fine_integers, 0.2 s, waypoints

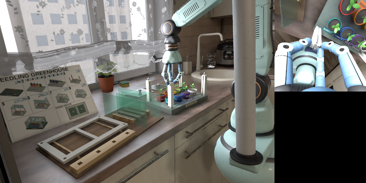R 323 43 173, 0 0 -100, -8 -100 0, 19, tips 0 -32 147, 9 6 147, -9 6 147. Base. Camera -236 773 397, 72 -63 -28, -67 -74 -7
32330,4317,17325,31345,-1294,-71,1895,0,-3162,14735,861,581,14693,-881,555,14659,0,0,0

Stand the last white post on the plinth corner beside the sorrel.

33113,5312,19789,31355,-1020,-73,6038,0,-4567,14629,3170,1833,14642,-3137,1805,14602,-2,-1,0
